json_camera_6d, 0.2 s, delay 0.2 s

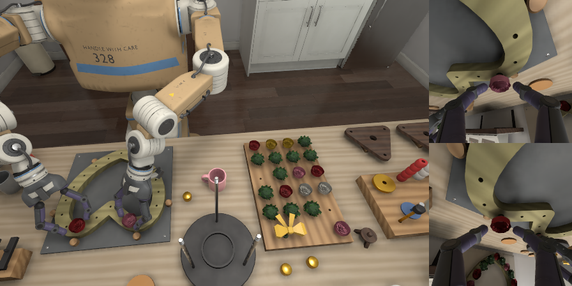R -375 213 586, 37 84 38, 76 -52 39, 44, tips 0 -31 145, 0 30 146. L -231 206 596, -31 88 37, 82 44 -36, 45, tips 0 30 145, 0 -31 146. Base. Camera 655, -1 -62 -79
{"right": {"position": [-0.375, 0.213, 0.586], "rotation": [-0.530, -0.145, 0.835, 0.761, -0.516, 0.394], "gripper": 0.044, "thumb": [0.000, -0.031, 0.145], "index": [0.000, 0.030, 0.146]}, "left": {"position": [-0.231, 0.206, 0.596], "rotation": [0.474, -0.194, 0.859, 0.824, 0.440, -0.356], "gripper": 0.045, "thumb": [0.000, 0.030, 0.145], "index": [0.000, -0.031, 0.146]}, "base": [0.000, 0.000, 0.000]}

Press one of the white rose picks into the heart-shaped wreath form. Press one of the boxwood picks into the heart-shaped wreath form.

{"right": {"position": [-0.338, 0.158, 0.563], "rotation": [-0.557, -0.132, 0.820, 0.736, -0.537, 0.413], "gripper": 0.046, "thumb": [0.000, -0.032, 0.146], "index": [0.000, 0.031, 0.147]}, "left": {"position": [-0.219, 0.168, 0.564], "rotation": [0.450, -0.207, 0.869, 0.844, 0.417, -0.338], "gripper": 0.047, "thumb": [0.000, 0.032, 0.146], "index": [0.000, -0.032, 0.147]}, "base": [0.000, 0.000, 0.000]}
